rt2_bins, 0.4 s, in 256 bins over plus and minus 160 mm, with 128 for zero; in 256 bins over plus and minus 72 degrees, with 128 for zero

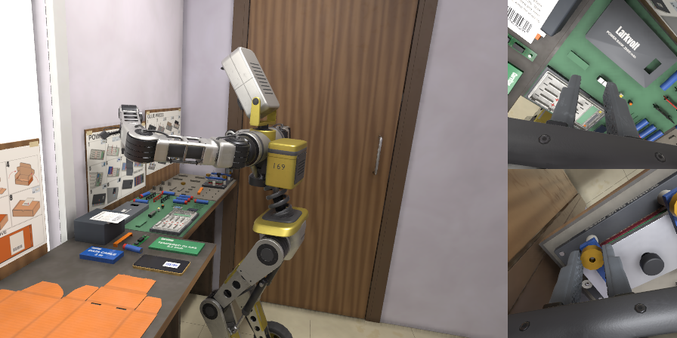R 402 -460 65, 0 0 -100, 13 99 0, 23. L 440 280 202, 0 0 -100, 64 -76 0, 27. Base. Camera -417 1194 515, 36 -90 -23, -92 -39 7

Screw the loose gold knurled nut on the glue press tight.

0 128 128 128 128 128 211 167 128 128 128 128 128 128 193 128 128 128
